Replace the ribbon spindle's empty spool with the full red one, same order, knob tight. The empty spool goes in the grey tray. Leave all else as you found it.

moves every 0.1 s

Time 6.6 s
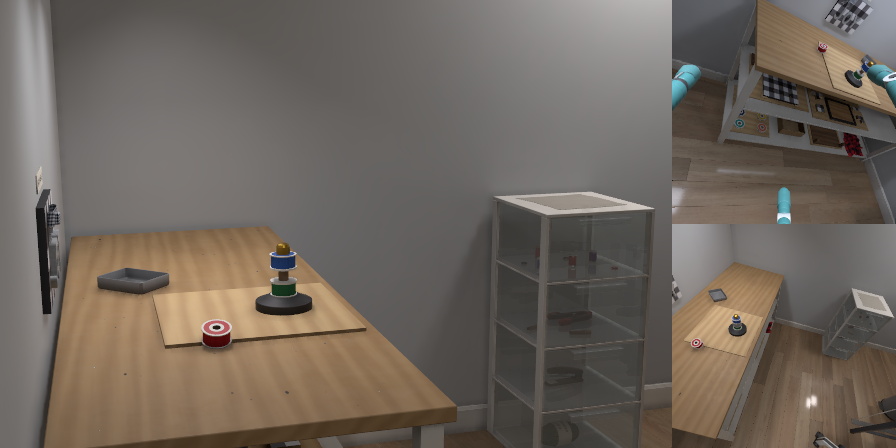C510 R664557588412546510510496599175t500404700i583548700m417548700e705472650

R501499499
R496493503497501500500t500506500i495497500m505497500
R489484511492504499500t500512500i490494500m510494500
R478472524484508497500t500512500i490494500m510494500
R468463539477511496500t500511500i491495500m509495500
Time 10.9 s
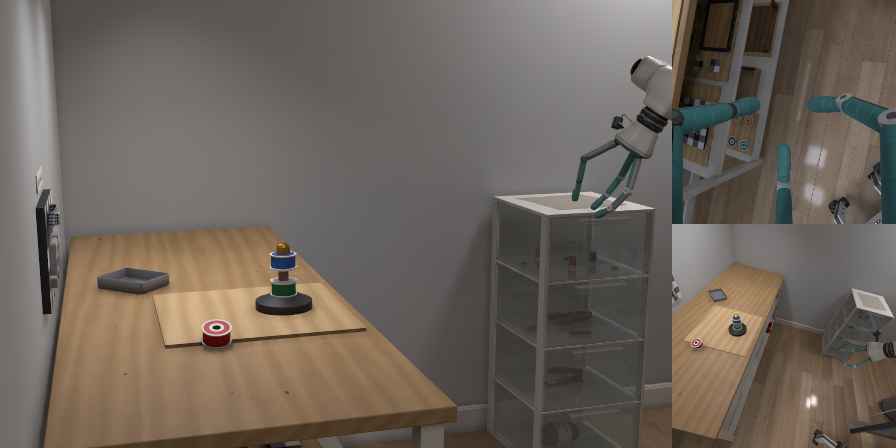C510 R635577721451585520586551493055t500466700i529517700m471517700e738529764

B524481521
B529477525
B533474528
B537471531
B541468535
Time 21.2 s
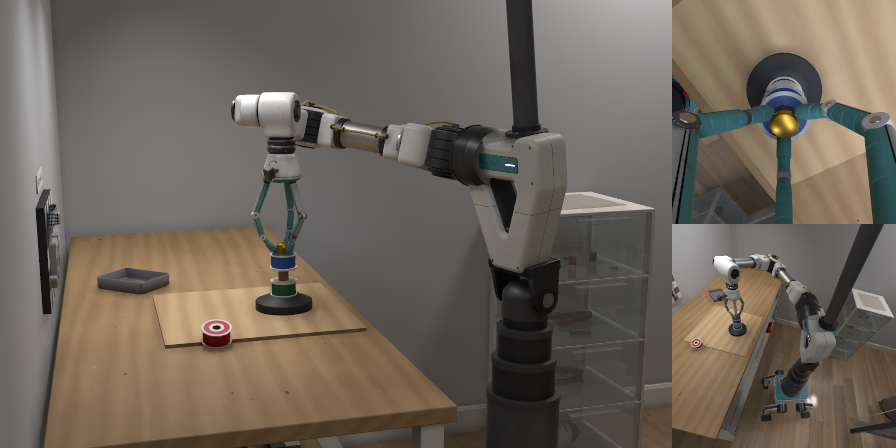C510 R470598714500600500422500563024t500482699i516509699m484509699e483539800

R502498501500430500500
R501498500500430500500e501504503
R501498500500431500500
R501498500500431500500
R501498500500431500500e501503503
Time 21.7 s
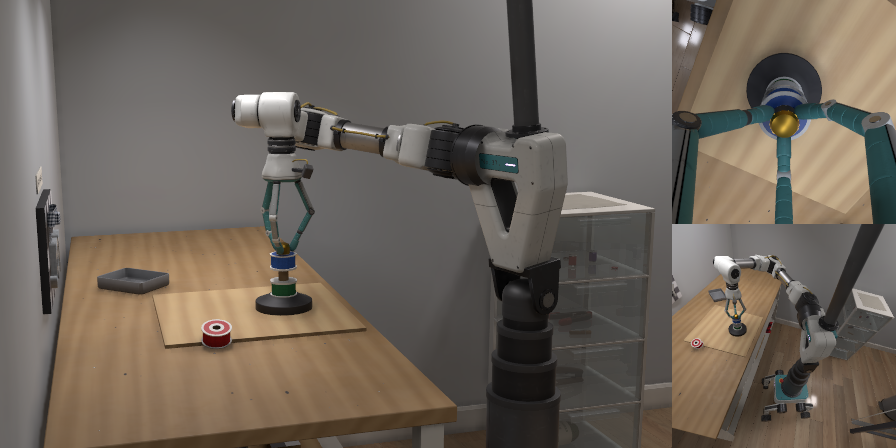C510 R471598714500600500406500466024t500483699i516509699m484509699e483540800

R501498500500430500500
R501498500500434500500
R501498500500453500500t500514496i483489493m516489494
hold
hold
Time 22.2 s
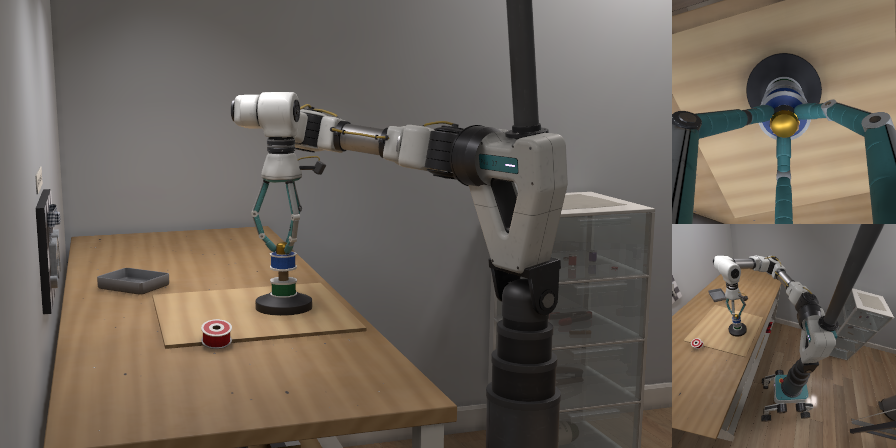C510 R470598714500600500452500412024t500482699i516509699m483509699e483541800

hold
hold
R502498499500504501500t500511497i487492495m512492496
R501498499500510501500t500504499i496497499m504497499
R501498499500528500500t500499500i501500500m499500500e502496503
R501498500500547500500t500499500i501501500m499500500
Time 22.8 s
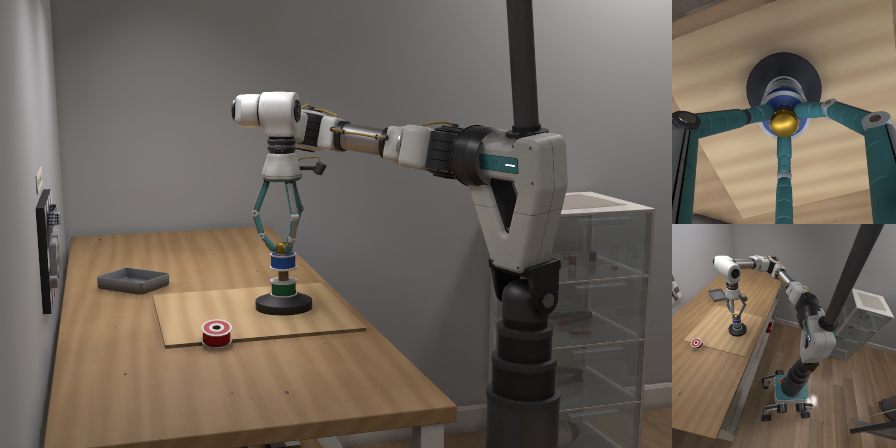C510 R470598714500600500442500419026t500481699i518508699m483510699e483541800

R502498500500561500500t500499500i501502500m498500500
R502499500500566500500t500498500i501502500m498501500
R502499499500567500500t500496500i503503500m496502500
R501499499500567500500i502502500m498502500e502497503
R501499499500567500500t500497500m498501500
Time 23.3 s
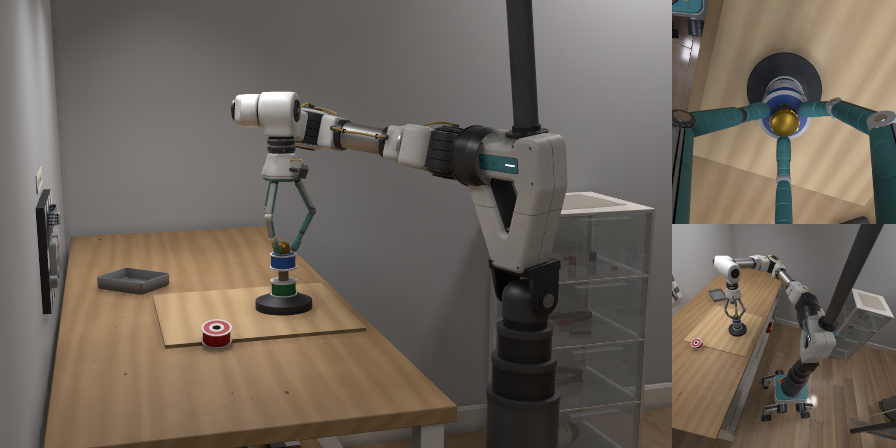C510 R470598714500600500400500500035t500476700i521512700m479512699e483540800

R502498500500567500500
R502499500500567500500i501500500
R501499500500567500500e502497503
R501499499500567500500
R502498499500567500500
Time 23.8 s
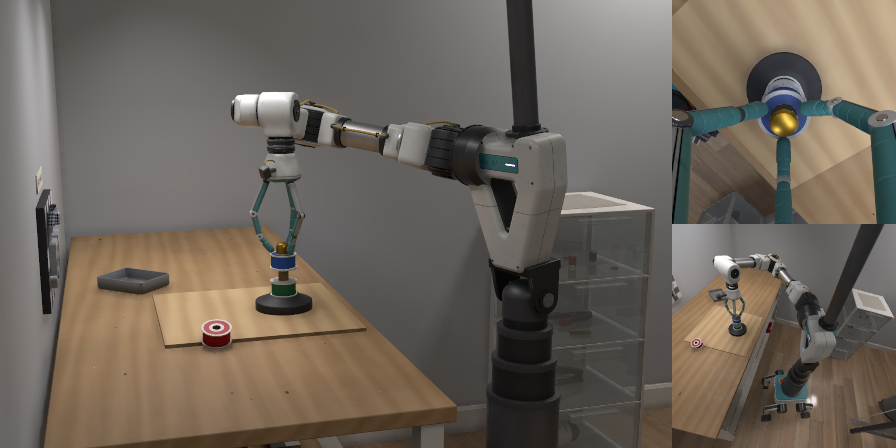C510 R470598714500600500445500584037t500475700i522512700m478512700e483538800

R502498499500567500500
R502499500500567500500
R502499500500567500500e502497503
R501499500500567500500
R501499499500567500500
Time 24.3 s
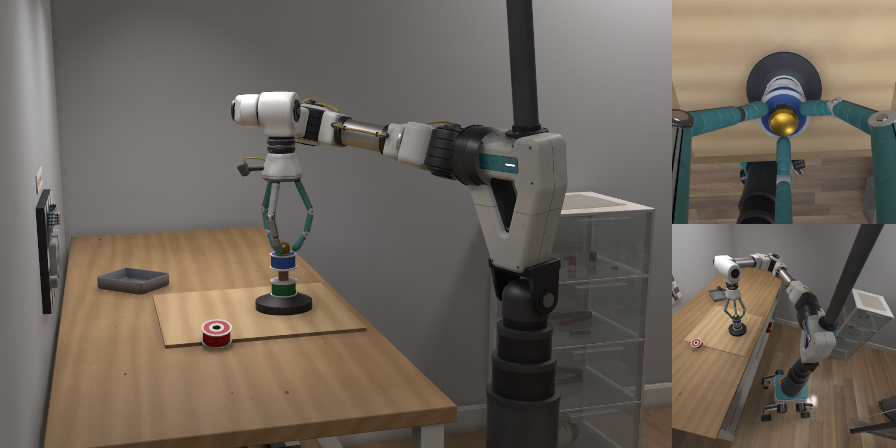C510 R470598714500600500540500591037t500475700i522512700m478512700e484537801

R501499499500567500500
R502499500501567500500
R502498500501567500500e501498502
R502498500500567500500
R501498499500567500500
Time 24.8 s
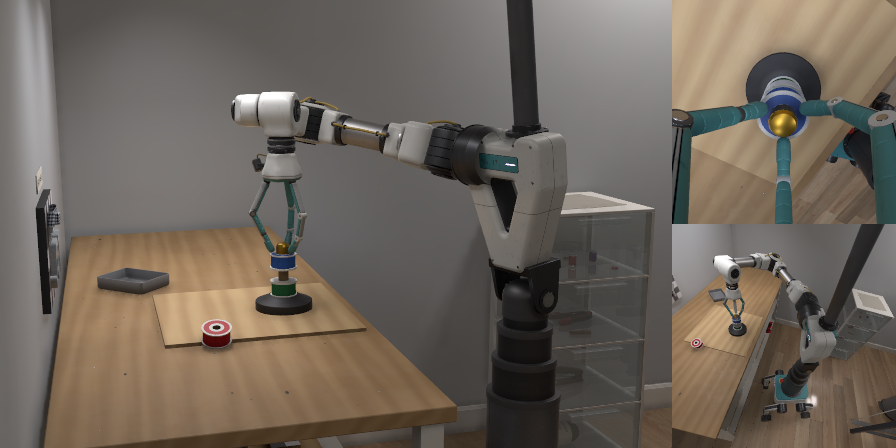C510 R470598714500600500599500516037t500475700i522512700m478512700e484537801

R501499500500567500500
R501499499500564500500
R502499499500545500500
R502499500500524500500
hold
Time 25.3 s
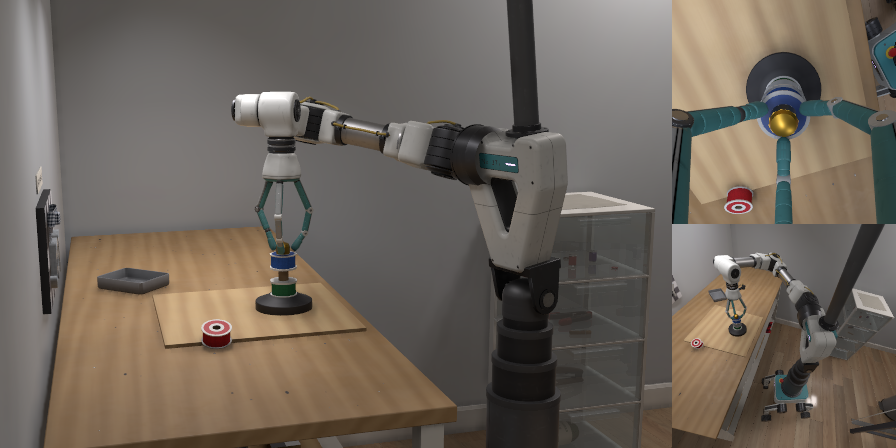C510 R470598714500600500581500441037t500475700i522512700m478512700e484537801

hold
hold
Rt500503500i497499500m503499500
Rt500505500i495498500m505498500e502495501
Rt500505500
Rt500505500i496497500m504497500
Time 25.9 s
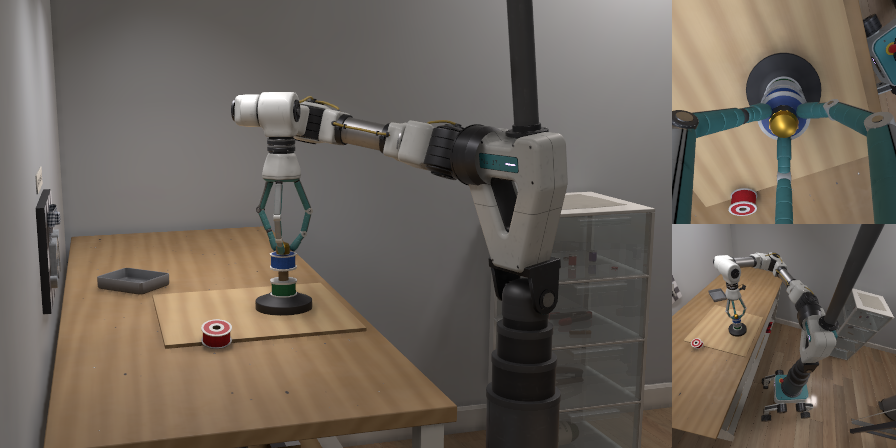C510 R470598714500600500580500440029t500479700i518511700m482511700e484536801

Rt500505500i496497500m500499500
Rt500500499i495497500
Rt500505498i494497498m507496498
Rt500510497i489494496m514493496
R501498499500497500500t500511497i488493495m514492495
R501498499500478500500
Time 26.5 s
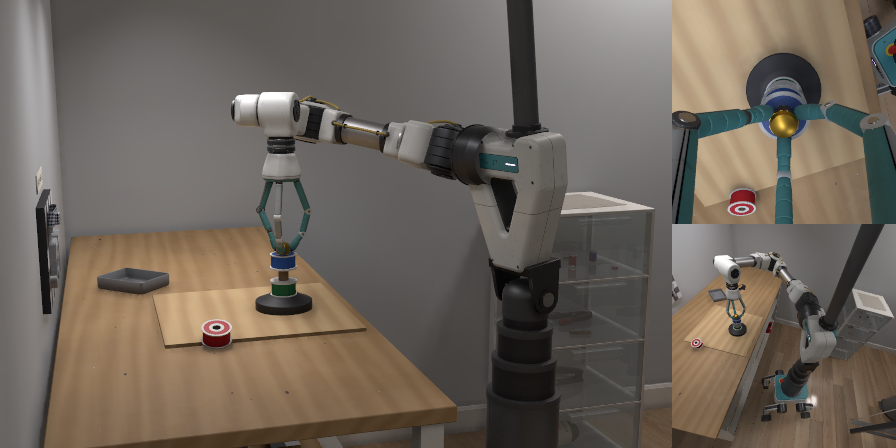C510 R470598714500600500581500441024t500482699i515509700m483510700e484536801

R502498499500456500500
R502498499500440501500e501501503
R502498499500434501500
R502498499500432501500
R502498499500431500500
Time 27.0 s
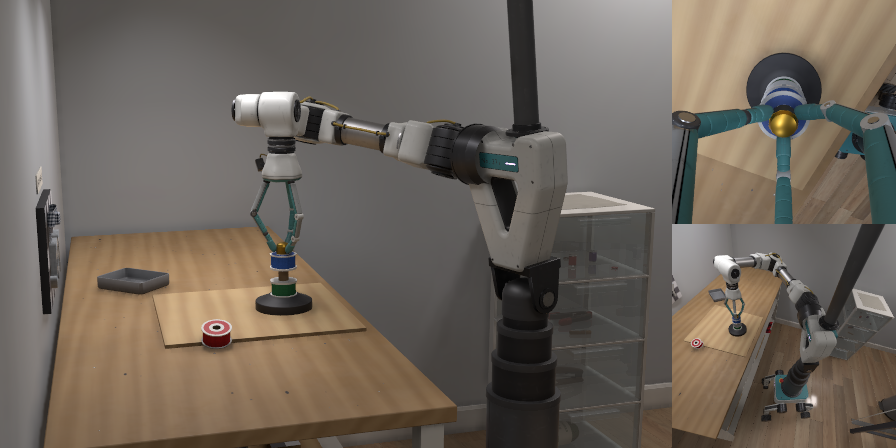C510 R470598714500600500599500516024t500482699i515509700m483509699e484537801

R502498499500431500500t500511497i487492495m515493495e500502502
R502498499500432500500t500513496i485490494m516492494
R502498499500432500500t500514496i483490493m518491494
R502498500500432500500
R502498500500431500500e501503503
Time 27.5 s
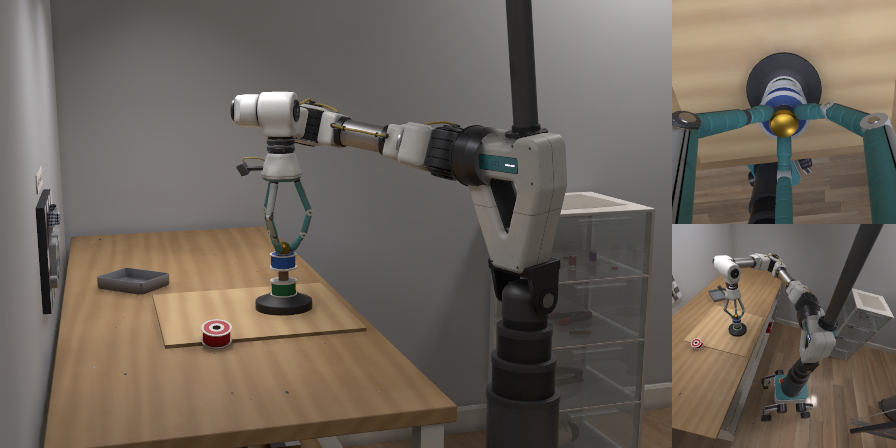C510 R470598714500600500529500596023t500482699i516509700m484510699e483538800

R502498500500431500500
R502498500500431500500
R502498500500432500500
R502498500500432500500e501503503
R502498500500432500500t500509497i488493495m511493496
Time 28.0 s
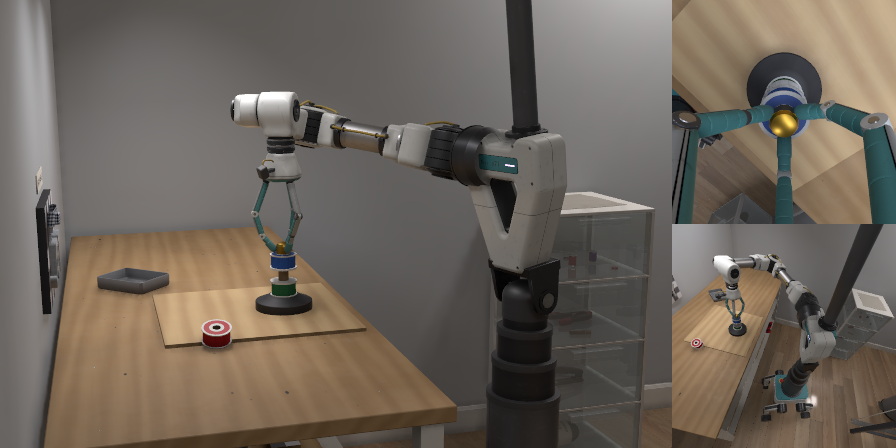C510 R470598714500600500442500581023t500482699i516509700m484510699e483539800

R502498500500432500500t500511497i486492494m513492495
R502498500500432500500t500512496i484490493m515491494
R502498500500431500500t500511497i485491494m513492495e501503503
R502498500500431500500t500509498i487492496m511493496
R502498500500431500500t500510497i486491495m513492495
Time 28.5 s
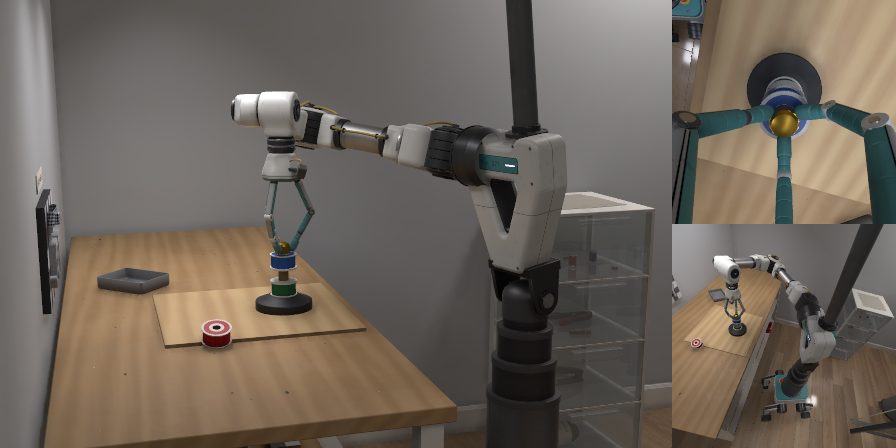C510 R470598714500600500401500483024t500482699i516509699m484510699e483540800

R501498500500432500500t500512496i484490493m516490494
R501498500500432500500t500509497i487492495m512492496e501501502
R501498500500436500500
R501498500500454500500m512493496
Rt500511497i486491495m514492495
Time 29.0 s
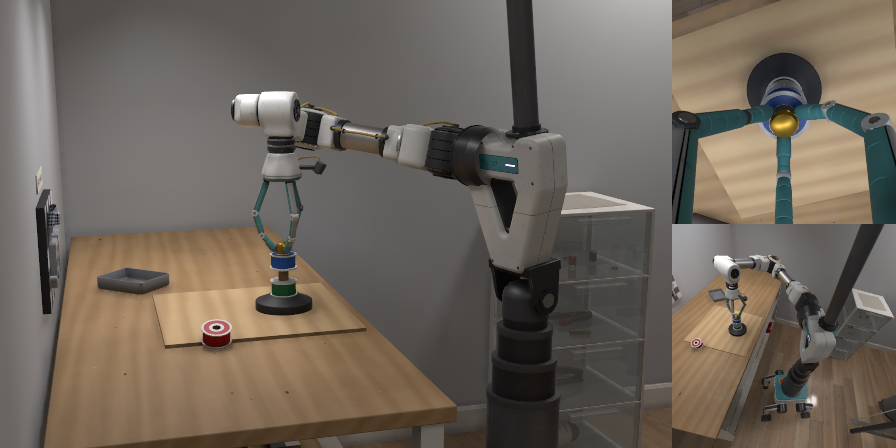C510 R470598714500600500450500413024t500482699i516509699m483509700e483540800

R501498500500492500500t500509497i488492495m512493495
Rt500510497i487491495m513492495
Rt500511497i485490494m515491495
Rt500507498i491494496m509495497
R502498500500504501500t500502499i497498499m503498499
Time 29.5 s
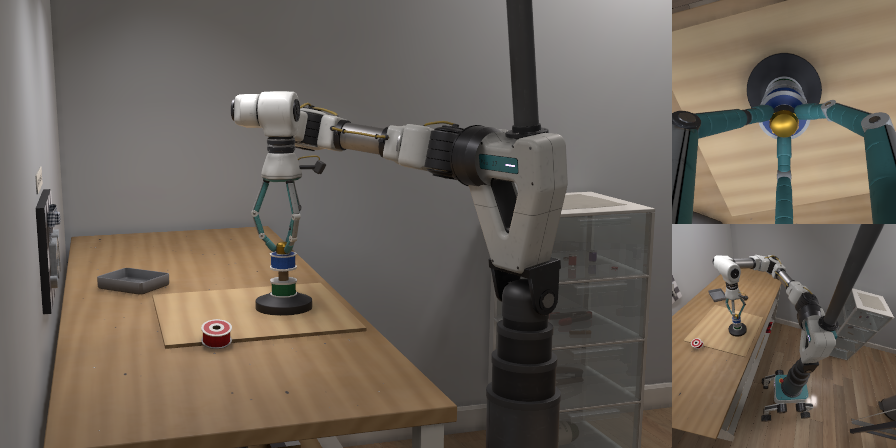C510 R470598714500600500453500412024t500482699i516509699m484510699e483541800

R502498500500511501500t500499500i500501500m499500500
R502498500500529500500t500499500i501501500m499500500
R501498499500547500500t500498500i501501500m498500500
R501499499500560500500t500497500i502501500m498501500e502498504
R501499499500565500500t500496500i503502500m496502500
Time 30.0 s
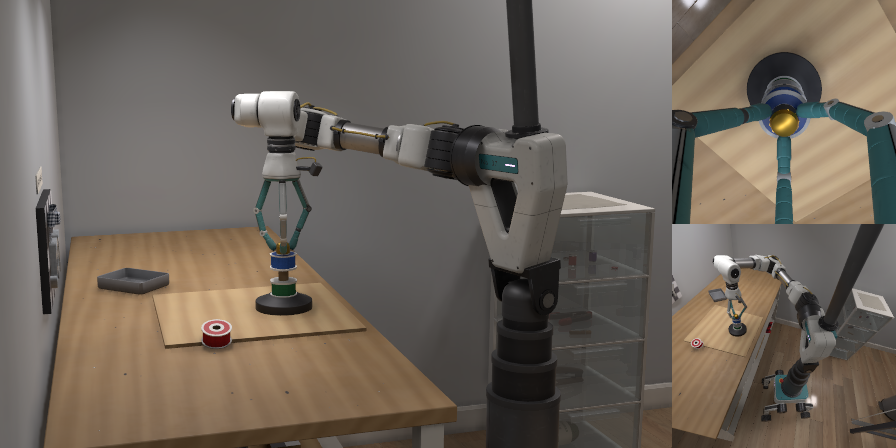C510 R470597714500600500413500451031t500478699i519511700m481511700e483540800

R502499500500567500500m497501500
R502499500500568500500t500498500
R501499500500568500500e502498503
R501498499500568500500
R502498499500567501500
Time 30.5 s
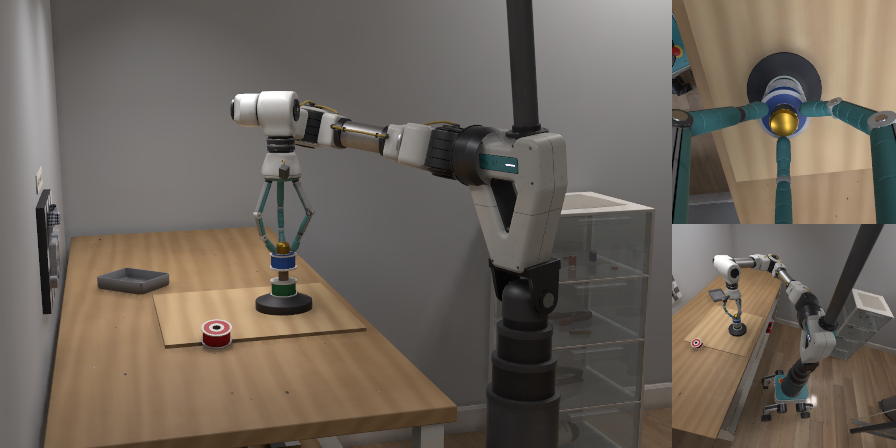C510 R470597714500600500412500547036t500475699i521512700m478512700e483539800

R502499499500567500500m500501500
R502499500500567500500e502498503
R501499500500568500500
R501498500500568500500
R502498499500568500500
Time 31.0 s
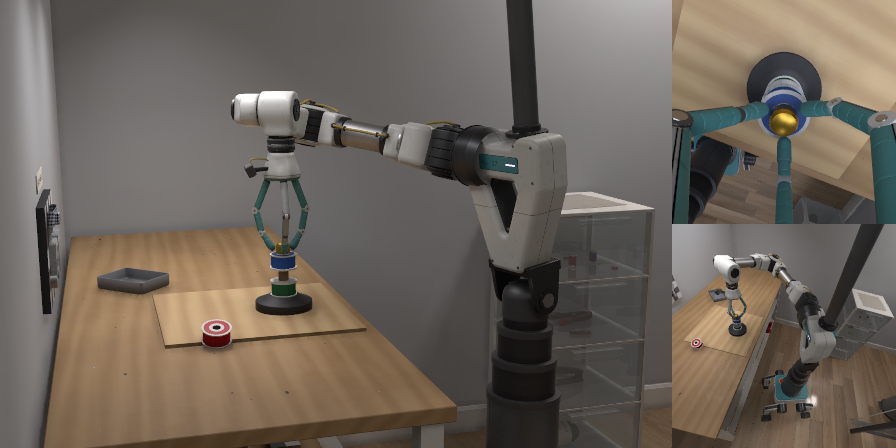C510 R470597714500600500492500600036t500475699i521512700m478513700e483538800

R502499499500567500500e501497502
R502499500500567500500
R502499500500567500500
R501498500500568500500
R501499500501568500500e501498502
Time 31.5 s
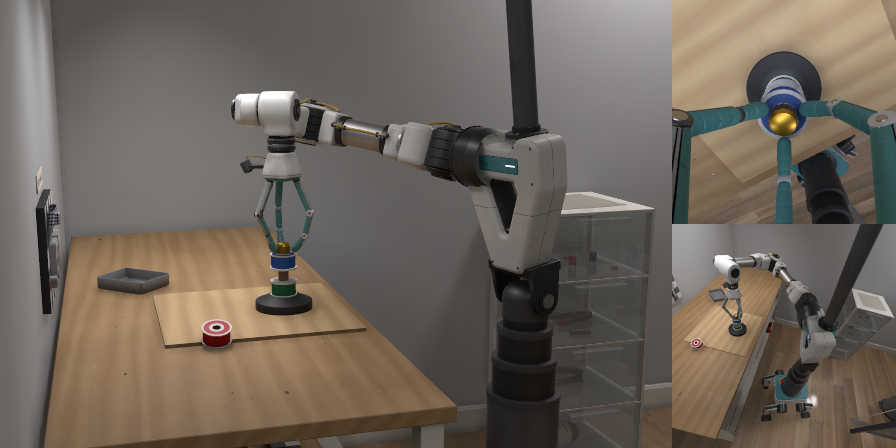C510 R471597714500600499573500568036t500475699i521512700m478513700e484537801

R501499499501568500500
R502499499500567500500
R502499499500567500500
R501499500500567500500
R501498500500564500500
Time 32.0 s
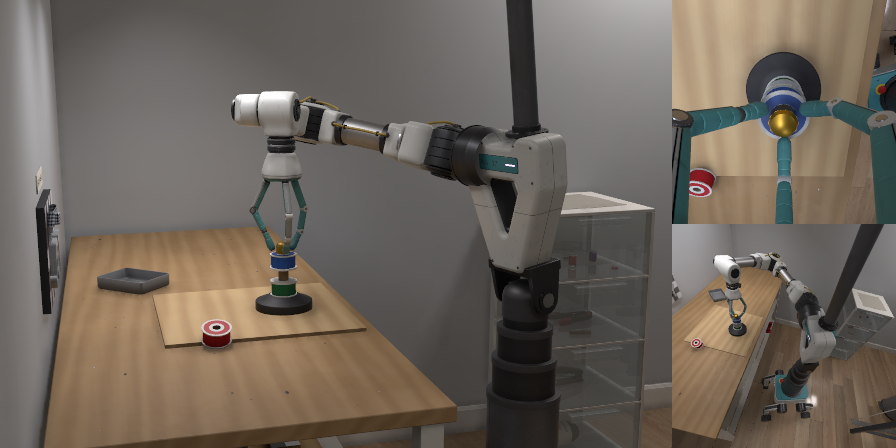C510 R470598714500600500594500465036t500475699i521512700m478513700e484537801

R501498500500546500500
hold
Re501495501
R502499499
hold
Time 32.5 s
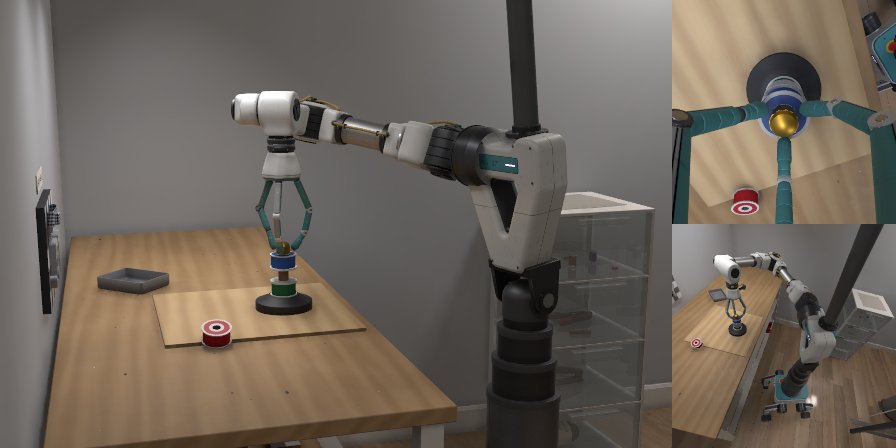C510 R470597714500600500579500439036t500475699i521512700m478513700e484536801

hold
Rt500502500i497498500m503498500
Rt500504500i495497500m505497500
Rt500504500
Rt500504500i495497500m505497500
Rt500504500i495497500m505497500
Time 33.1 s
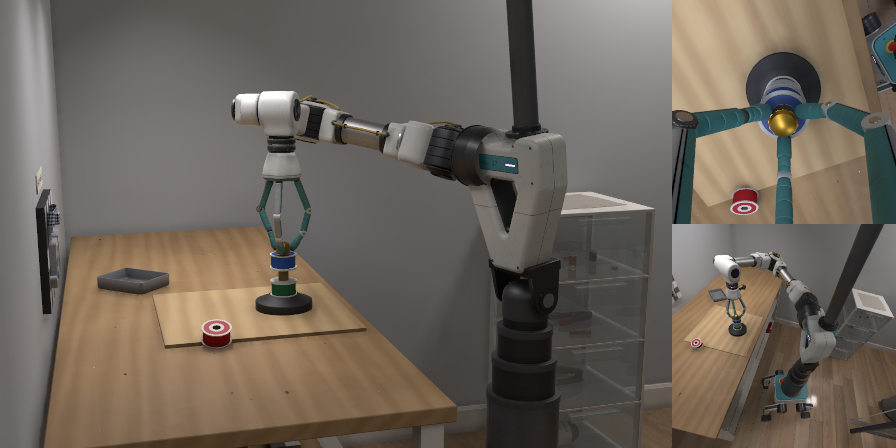C510 R471597714500600499579500439026t500480700i516509700m483510700e484536801

Rt500502500i496498499m504498499
Rt500507498i490494496m510494496
Rt500512496i484491493m516490493
R501499500501497500500t500513495i482490492m518489492
R501498500500478500500m517490493e502500502
R501498500500456500500
R501498500500440501500
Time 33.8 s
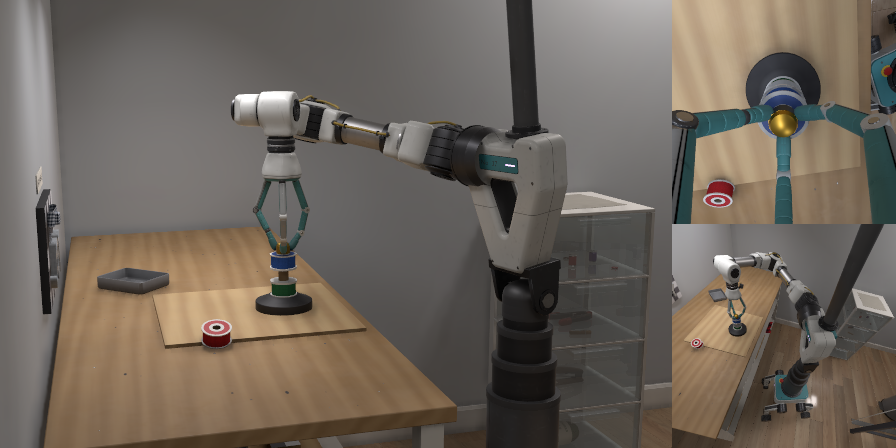C510 R470598714501600500591499458023t500481698i515509699m484509699e484536801

R501498499500433501500
R502498499500432501500i484489493m518491493e500503502
R502498499500431500500
R502498499500431500500
R502498499500431500500e500502501
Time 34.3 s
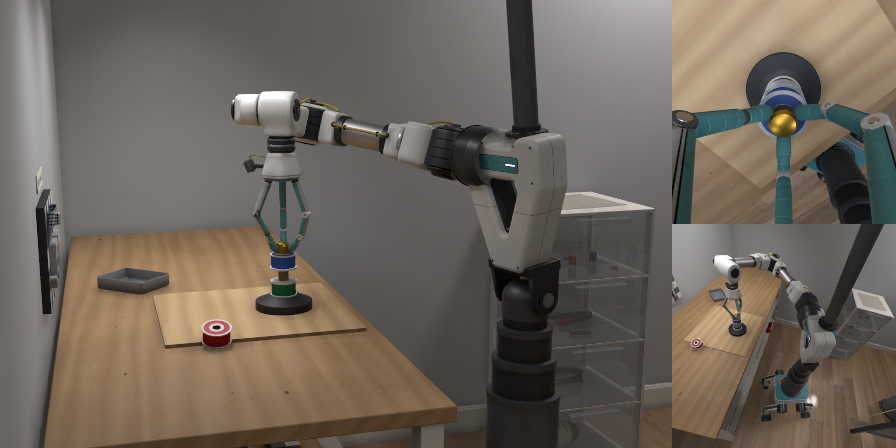C510 R470598714500600500579500562023t500481698i515509699m484509699e484537801

R502498499500432500500
R502498499500432501500
R502498499500431501500
R502498499500431500500e500503501
R502498499500431500500
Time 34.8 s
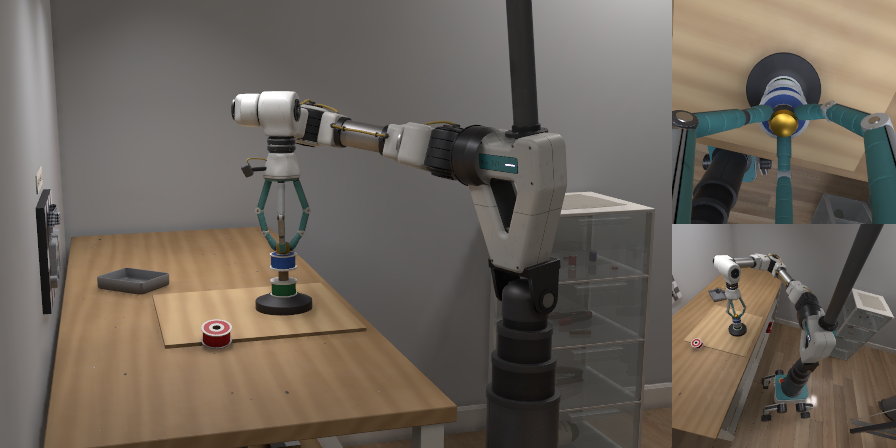C510 R470597714500600500489500599024t500481698i515509699m484509699e483538800

R502498499500432500500
R502498500500432500500
R502498500500431500500e501502502
R502498500500431500500
R502498500500431500500
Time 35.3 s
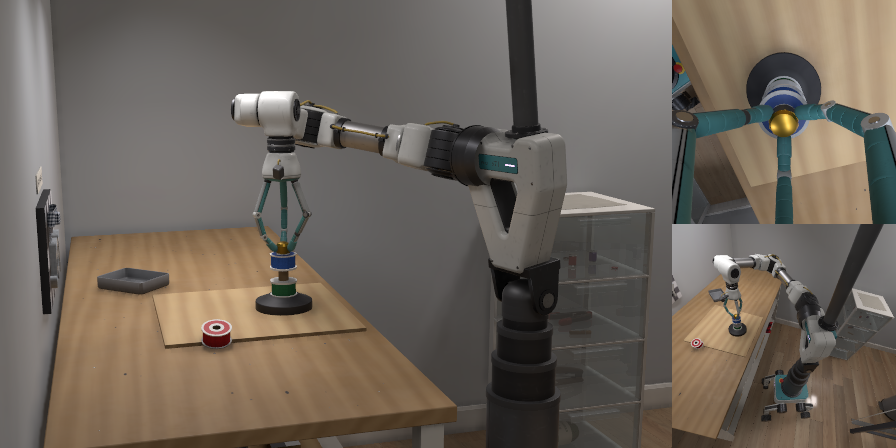C510 R470597714500600500414500552024t500481698i515509699m484509699e483539800

R502498500500432500500i483488494
R502498500500432500500e501502502
R502498500500431500500
R502498500500431500500
R502498500500431500500
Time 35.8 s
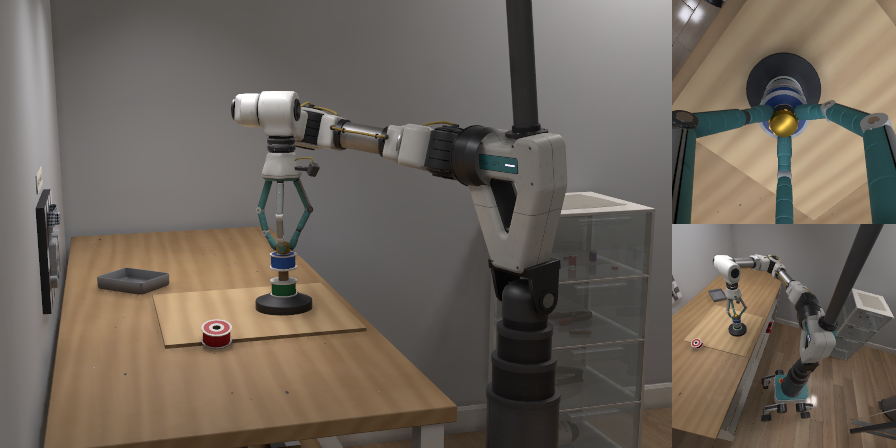C510 R470597714500600500416500445024t500481698i516509700m484510699e483540800

R502498500500435500500
R502498500500454500500
hold
hold
hold
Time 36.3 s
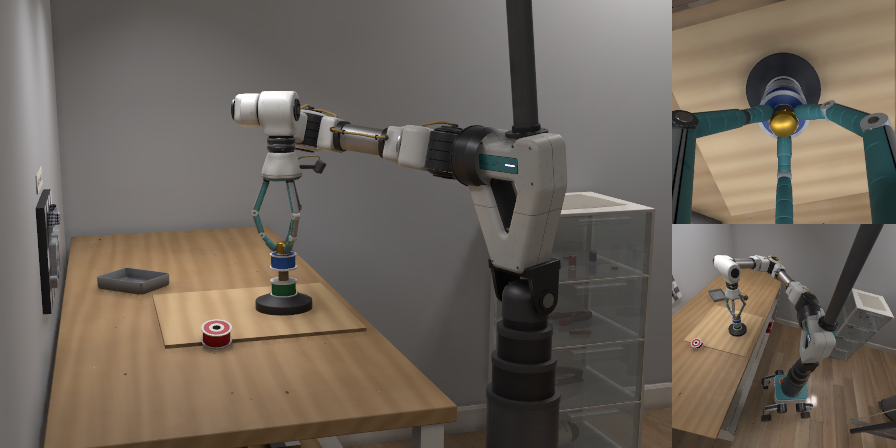C510 R470597714500600500453500412024t500481698i515509700m484510699e483541800

hold
R502498500500503500500t500508498i487491495m514493495e502496502
R502498500500510500500t500503500i496497499m505498499e502496502
R502498500500529500500t500499500i501500500m499500500
R502498500500548500500t500499500i501501500m499500500
R501498500500561500500t500498500i501501500m498500500
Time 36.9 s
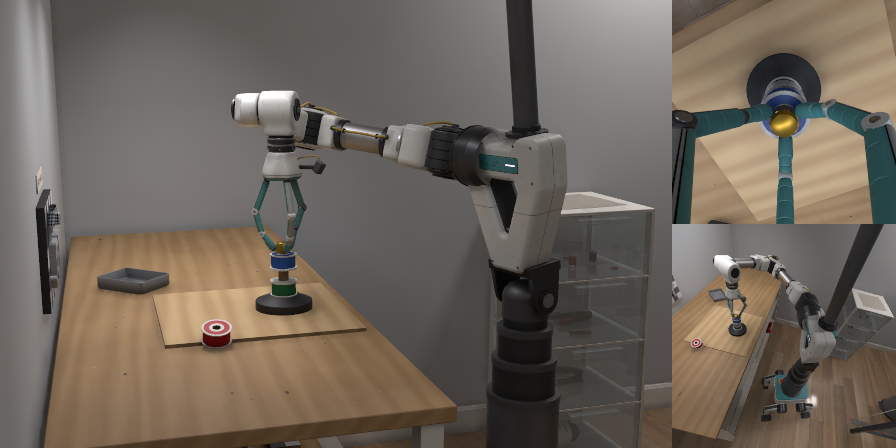C510 R471597714500600500430500428028t500480699i518509700m483512700e483540800

R501499500500566500500t500498500i501502500
R501499499500567500500t500497500i502502500m498501500e501499501
R501499499500567500500t500499500
R501498499500567500500i502501500m498501500
R502499500500567500500t500499500i502501499m498500499e502496502
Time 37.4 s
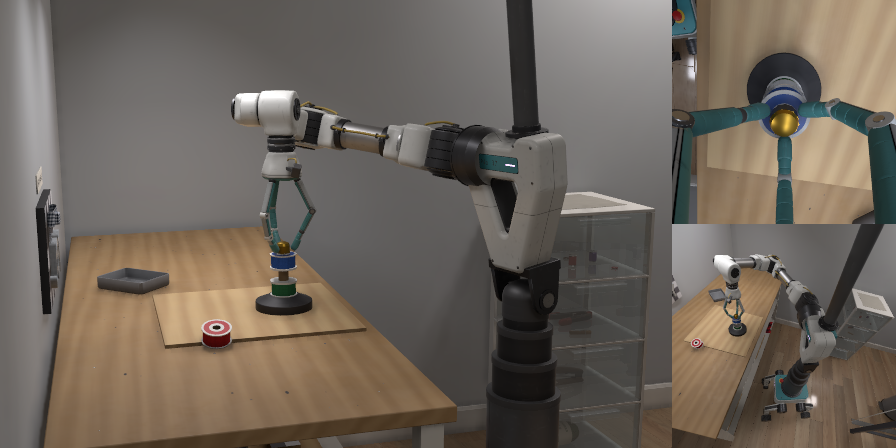C510 R470597714500600500400500508033t500477699i520512700m480512700e483540800

R502499500500567500500m498500500
R502499500500568500500t500498501
R502499500500568500500
R501498499500568500500e501497501
R501498499500567500500
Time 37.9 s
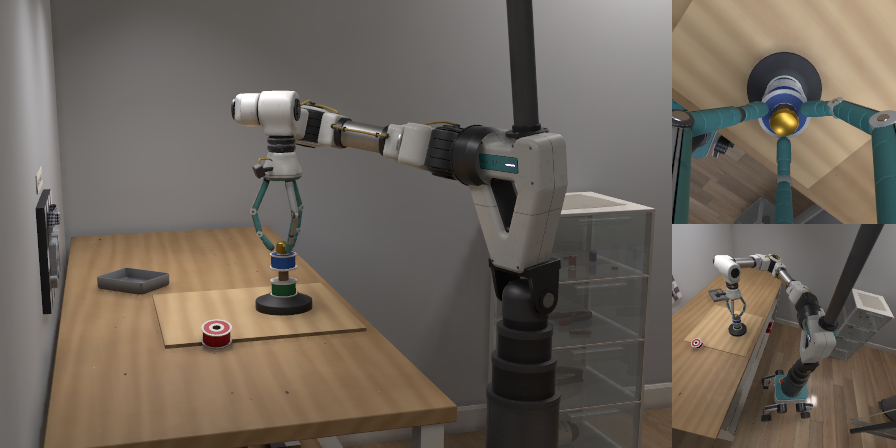C510 R471597714500600500454500589037t500475700i522513699m478512700e483539800

R501498499500567500500
R502499500500567500500
R501499500500567500500e501498502
R502499500500567500500
R502498499500567500500
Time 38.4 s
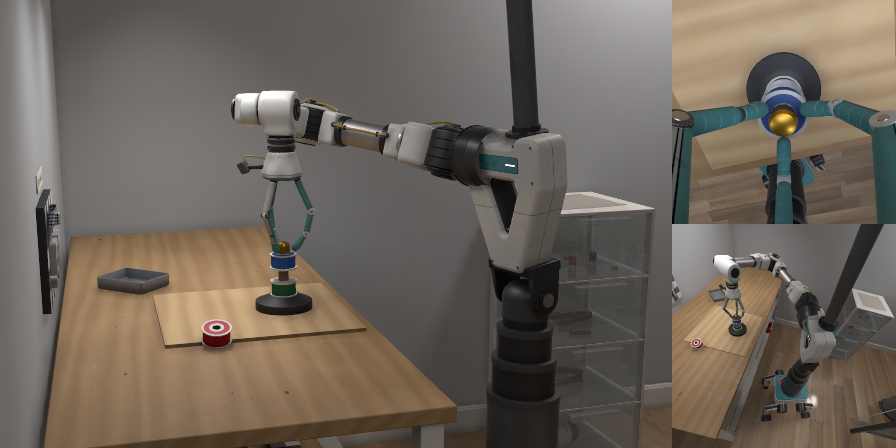C510 R470597714500600500558500582037t500475700i522513699m478512700e484537801

R502499499500568500500
R501499499500568500500e501498502
R501499500500568500500
R502498500500567500500
R502499500500567500500
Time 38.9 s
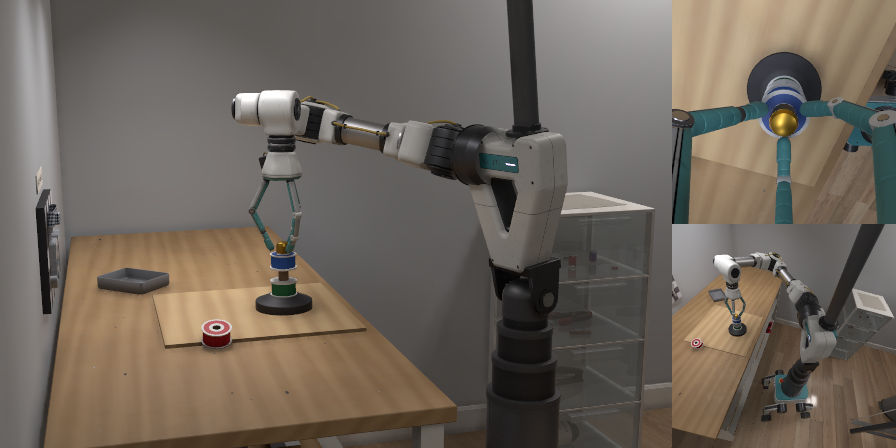C510 R470597714500600500600500495037t500475700i522513699m478512700e484536801

R501499499500564500500
R501499499500545500500
R501498499500524500500
R502499500
hold
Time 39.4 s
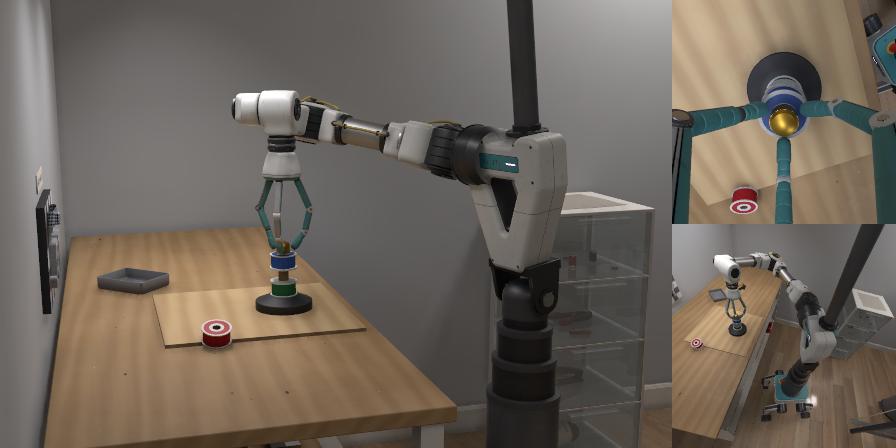C510 R470597714500600500580500440037t500475700i522513699m478512700e484536801

R502499500
Rt500503500i498499501m503498500
Rt500506500i497498501m505497500
Ri496497500m505497500
Rt500506500i495497500m505497500
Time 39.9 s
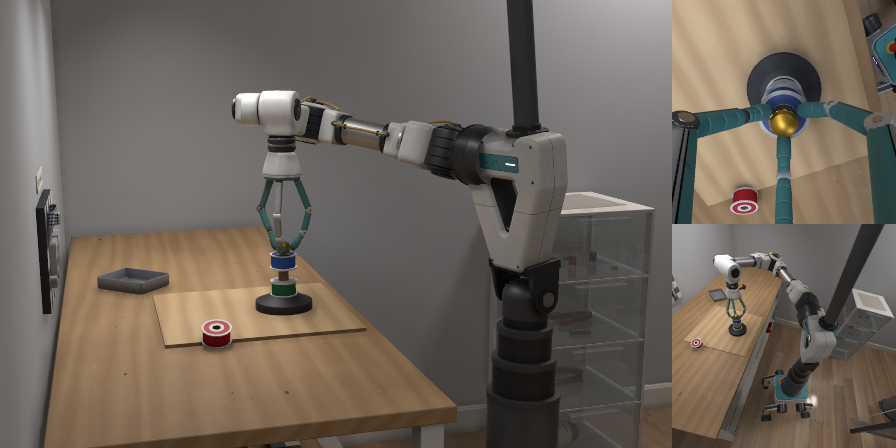C510 R470597714500600500580500439028t500480700i518510700m482510700e484536801

Rt500501500i495497500m501500500
Ri499500499
Rt500506498i494497498m507496498
Rt500511497i490494496m513492496
R501499499500496500500m512493496
R502498499500477500500
R502498499500456500500
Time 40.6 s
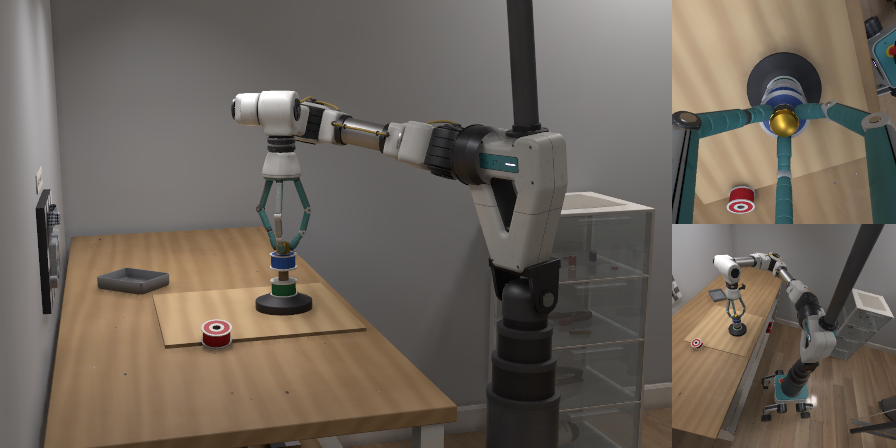C510 R470597714500600500584500446025t500481700i516510699m483509700e484537801

R502498499500440500500
R502498500500434500500e501498503
R502498500500432500500
R502498499500432501500
R502498499500431501500e500501502
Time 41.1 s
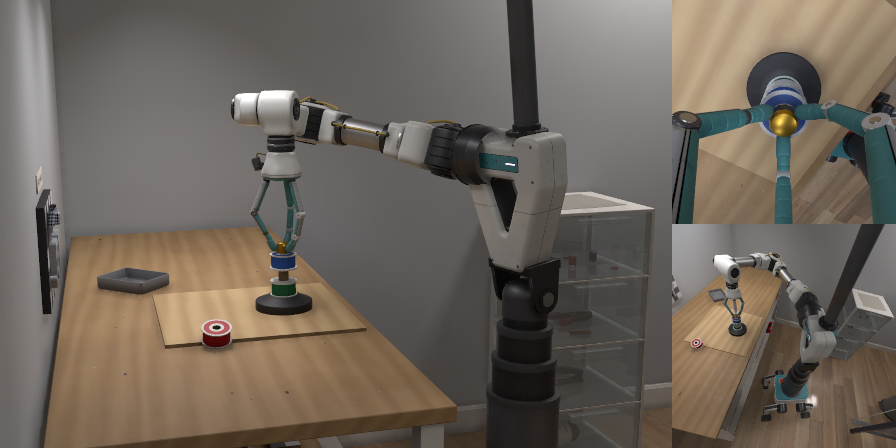C510 R470597714500600500593500536025t500481700i516510699m483509700e484537801

R502498499500431500500i490493496m513494495
R502498500500431500500i491493497m511494496
R502498500500432500500
R502498500500432501500e501504503
R502498500500432501500m511495496
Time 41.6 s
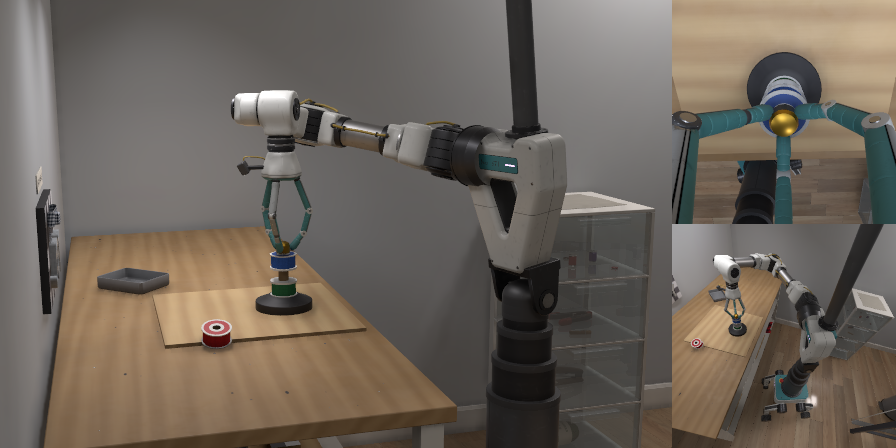C510 R470597714500600500519500598024t500481700i516509699m483509700e483538800

R502498500500431500500
R502498500500431500500e501504503
R501498500500431500500
R502498500500432500500
R502498500500432500500e501503503
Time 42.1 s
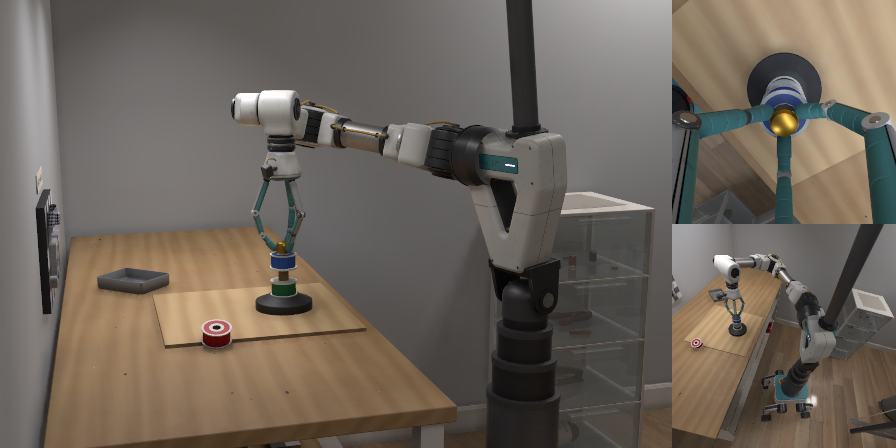C510 R470597714500600500426500567025t500482700i517509700m484510700e483539800

R501498500500432500500
R501498500500431501500
R501498500500431501500e501502502
R502497500500431501500
R502497499500432500500m510493496
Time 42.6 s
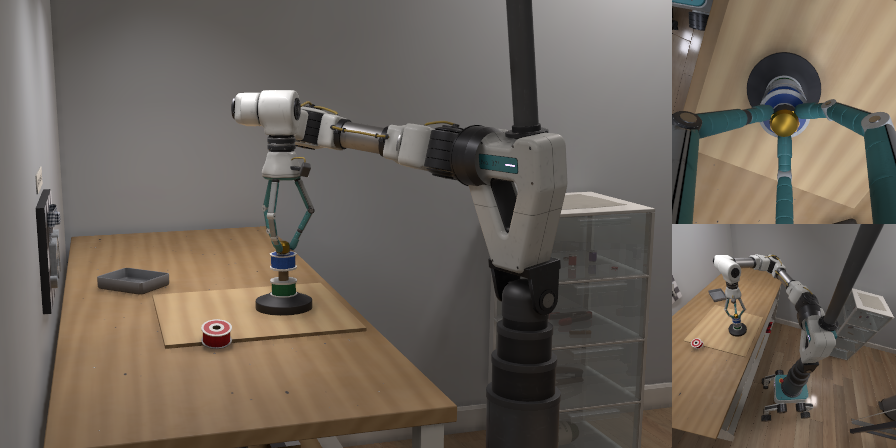C510 R470597714500600500404500473025t500482700i517509700m484510700e483540800

R502497499500432500500t500510497i488493496m511492496
R501497499501435500500t500511496i487492495m513491495e500501501
R501497500500454500500t500512496i486491495m514490495
R501497500500476500500
R501498499500492500500
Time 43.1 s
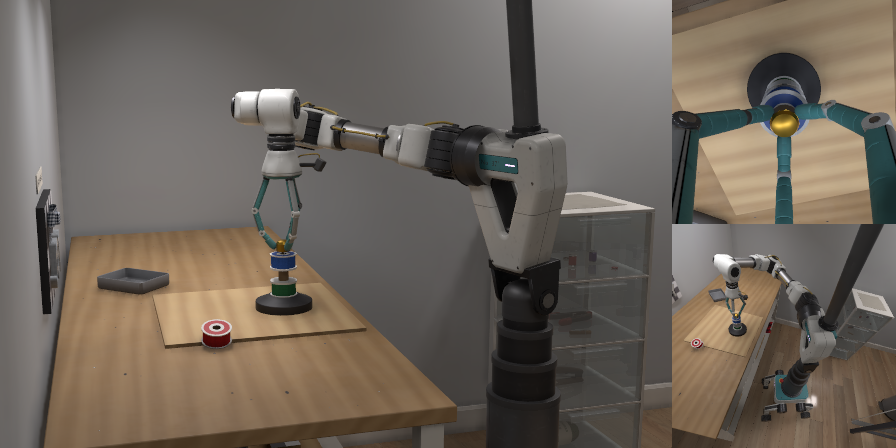C510 R470596714500600500452500412024t500482699i516509699m484510700e483540800

Rt500508498i490494497m510493497
R502498499
R502496499
R502488494500504500500m511493496
R502479486500507500500
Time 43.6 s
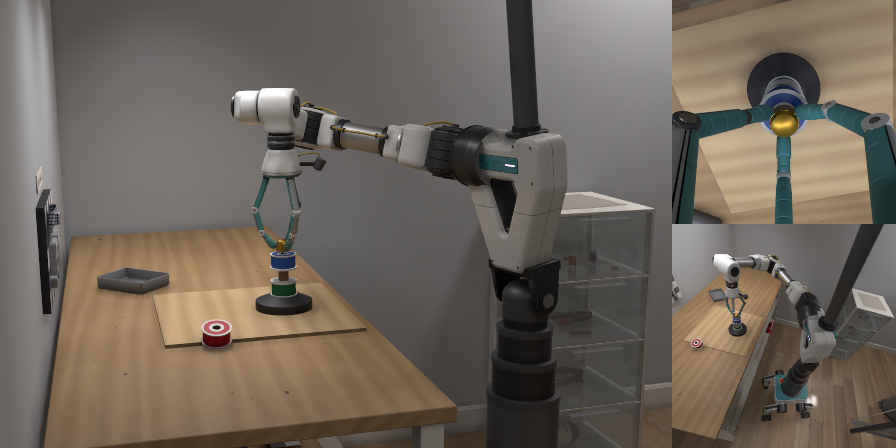C510 R470596714500600500454500411025t500482699i516510700m483510700e483540799

R502481468500510501500
R502489451500511500500
R502499439500512500500t500509497i491493496m512494496
R501506436500513500500t500511497i490492496m514493495
R501518442500514501500t500512496i488491495m515492494e485498451
